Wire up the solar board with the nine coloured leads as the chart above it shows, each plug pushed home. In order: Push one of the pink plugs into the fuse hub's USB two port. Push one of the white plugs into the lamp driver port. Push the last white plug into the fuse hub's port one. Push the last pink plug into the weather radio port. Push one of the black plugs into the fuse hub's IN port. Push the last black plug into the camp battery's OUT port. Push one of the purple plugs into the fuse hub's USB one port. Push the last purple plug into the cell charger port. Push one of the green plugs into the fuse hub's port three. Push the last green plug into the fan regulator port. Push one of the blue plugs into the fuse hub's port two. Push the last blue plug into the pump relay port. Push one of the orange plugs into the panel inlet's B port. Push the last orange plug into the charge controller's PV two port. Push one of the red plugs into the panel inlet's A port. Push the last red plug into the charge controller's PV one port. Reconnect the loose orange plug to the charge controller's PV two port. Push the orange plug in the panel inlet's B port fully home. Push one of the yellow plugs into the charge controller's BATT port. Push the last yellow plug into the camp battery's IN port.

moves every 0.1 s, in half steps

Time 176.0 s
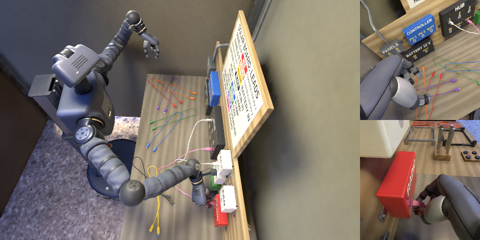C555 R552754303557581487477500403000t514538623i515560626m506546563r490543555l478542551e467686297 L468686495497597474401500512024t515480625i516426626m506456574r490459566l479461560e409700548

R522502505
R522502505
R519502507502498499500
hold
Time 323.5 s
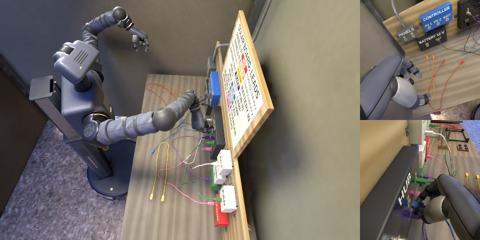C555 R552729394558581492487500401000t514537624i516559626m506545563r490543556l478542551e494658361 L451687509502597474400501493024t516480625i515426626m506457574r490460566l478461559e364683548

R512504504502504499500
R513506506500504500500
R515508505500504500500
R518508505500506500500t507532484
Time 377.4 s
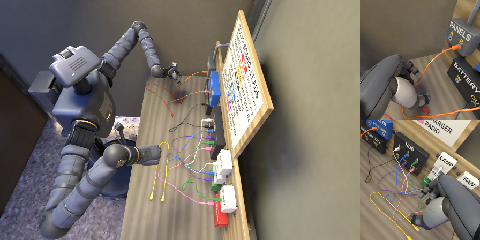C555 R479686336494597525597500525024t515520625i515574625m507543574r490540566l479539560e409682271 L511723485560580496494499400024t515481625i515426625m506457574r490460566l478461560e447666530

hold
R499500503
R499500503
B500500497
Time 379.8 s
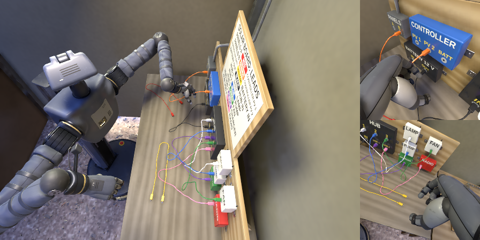C555 R447686307503597526599500488024t515520625i515574625m507543574r490540566l479539560e357682272 L531719446546586477457500410024t515481625i515426625m506457574r490460566l478461560e478669510

L510466622514508529500
L505472625515510526500
L489500622511514517500
L472528618505516508500
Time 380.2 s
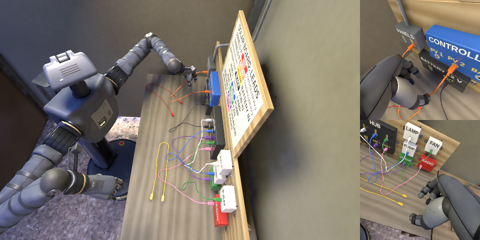C555 R447686307503597526599500488024t515520625i515574625m507543574r490540566l479539560e357682272 L531715472528594482450498414024t515481625i515426625m506457574r490460566l478461560e462683526

L459544617503516501500
L452552613498516494500
L442574583491516487500
L435594550483516478500e326646482
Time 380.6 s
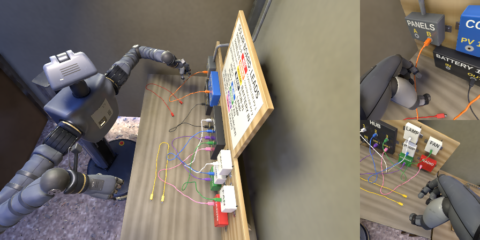C555 R447686307503597526599500488024t515520625i515574625m507543574r490540566l479539560e357682272 L521727494529593476439498421024t515481625i515426625m506457574r490460566l478461560e434713534

L433610515479514471500e311626456
L437616488475512469500e310568450
L453612476476512475500e349504467
L474604474481516481500e408472486
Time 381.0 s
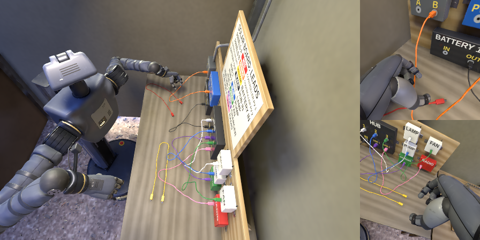C555 R447686307503597526599500488024t515520625i515574625m507543574r490540566l479539560e357682272 L509750494543580458431499427024t515481625i515426625m506457574r490460566l478461560e397729526

L496586479489516490500e466470503
L506562484495514496500e500484507
L508534490e509496506
Le504500502
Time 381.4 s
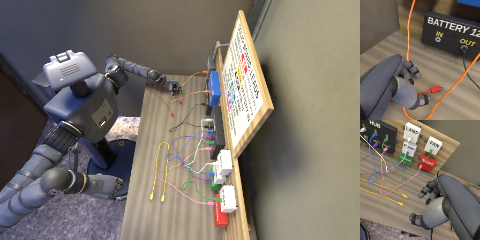C555 R447686307503597526599500488024t515520625i515574625m507543574r490540566l479539560e357682272 L509763490543576450424500435024t515481625i515426625m506457574r490460566l478461560e394725526

hold
hold
hold
L513512487498502501500t500495500i500504500
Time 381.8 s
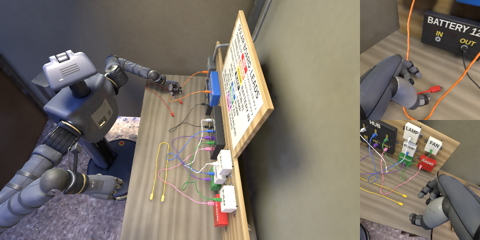C555 R447686307503597526599500488024t515520625i515574625m507543574r490540566l479539560e357682272 L509763489543576450425499434024t515481625i515426625m506457574r490460566l478461560e394725526

L525526472t500494500i500505500
L530534466500502500500i500505500
L529536467500502500500t500496500i500505500
L520534480500502500500t501493498i501507499m500500499r500500499e520542482
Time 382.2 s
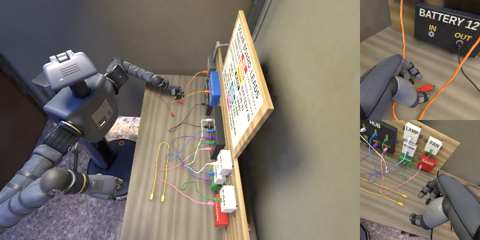C555 R447686307503597526599500488024t515520625i515574625m507543574r490540566l479539560e357682272 L515770483542575449423499436016t515475625i515431625m506457574r490460566l478461560e402731525

L511528491t500498500i500502500m500499500r499500500e488592434
L501518494r499500500e478592426
Lm500500501e491546461
L499504498t499502500i499500500r501500500
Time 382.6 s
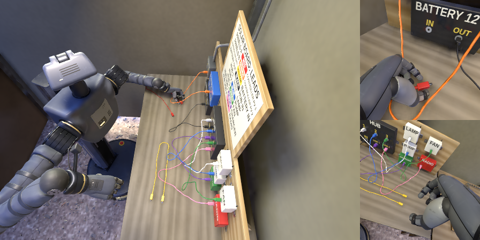C555 R447686307503597526599500488024t515520625i515574625m507543574r490540566l479539560e357682272 L516773481542575449423499436012t516471625i516433626m506456574r489460566l478461560e400745515

hold
Lt499497500i500503500
L499506498t499495500i500505500
L501506497
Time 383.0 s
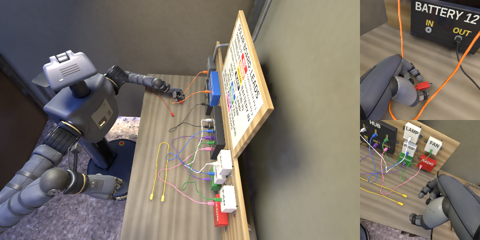C555 R447686307503597526599500488024t515520625i515574625m507543574r490540566l479539560e357682272 L516773481542575449423499436010t516470625i515435626m506457574r490459566l478461560e400746515

Lt499495500i500506500
Lt499495500i500506500
Lt499495500i500506500
Lt499499500i501507500
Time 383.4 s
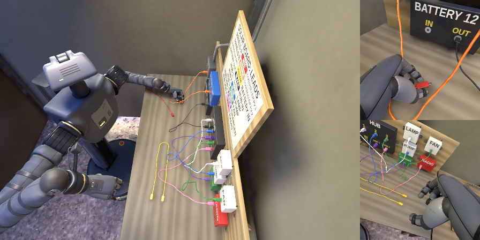C555 R447686307503597526599500488024t515520625i515574625m507543574r490540566l479539560e357682272 L516773481542575449423500436003t516466625i515440626m506457574r490459566l478461560e400746515

Lt500487496i502514496m500500499r500500499l500500499
Lt502474490i505526489m500500497r500500497l501500497
Lt503464483i507535481
Lm500500497r500500497l501499497
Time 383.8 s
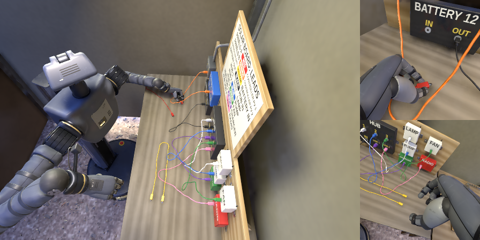C555 R447686307503597526599500488024t515520625i515574625m507543574r490540566l479539560e357682272 L516773481542575449423500436000t516465625i516443626m506457572r491459564l479461557e400746515

L498504501m500500497r499500497
L488486508499500503500m500500497l500500498e495470522
L476462518502500503500m500500497r500500497l500500498e488432548
L457432533504498502500t503468486i506532484m500500497l500500498e474388567
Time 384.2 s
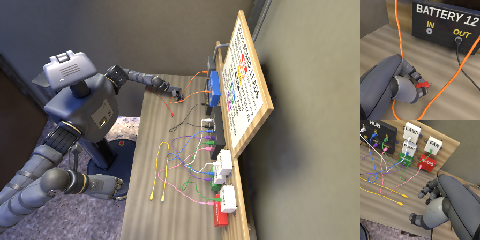C555 R447686307503597526599500488024t515520625i515574625m507543574r490540566l479539560e357682272 L514770483541576450423499436000t515465625i516443626m506456569r490460561l479460555e399739519

L443412544502496503500t502475490i504524489m500500497r500499497l500499498e453374557
L452398551502488503500t501480493i503519492m500500497r500499497l500499498e459382539
L475388557502478503500t502477491i503523490m500500497l500499498e476418522
L505388556501468502500t504474490i504526488r500499498e512460518
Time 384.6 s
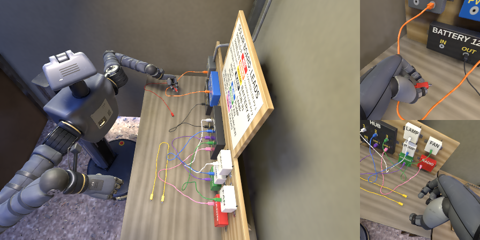C555 R447686307503597526599500488024t515520625i515574625m507543574r490540566l479539560e357682272 L505752492543578454428499431001t514465625i516442626m506456565r490459557l478459552e391716528

L528390558500460500500t505471488i506529486m500499498l500499499e549484521
L545396562500452500500t505468486i506532484r499499499e585484528
L555404567502446499500t505465484i507534482r499499499e606478531
L567434573502438499500e618470528
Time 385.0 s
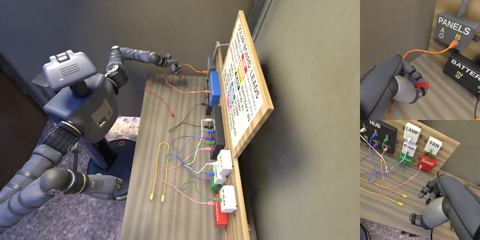C555 R447686307503597526599500488024t515520625i515574625m507543574r490540566l479539560e357682272 L513727508556578472457499410000t513464625i516442626m506455563r490458556l478458551e406712534

L578464576501434497500r500499500e625458519
L591490570501440497500t506466484e625452509
L598508558502450499500e623450499
L597516539502464499500e611454490
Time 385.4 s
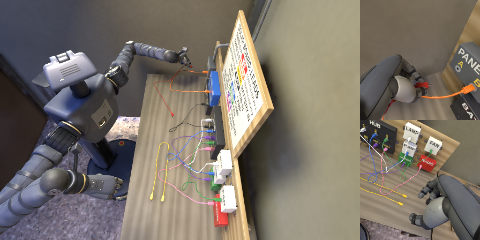C555 R447686307503597526599500488024t515520625i515574625m507543574r490540566l479539560e357682272 L531724523563578497497499400000t513464625i516442626m506455563r490457556l478458551e431703536

L595518522502480499500e594460484
L579514508502490499500
L560510504
L534508501
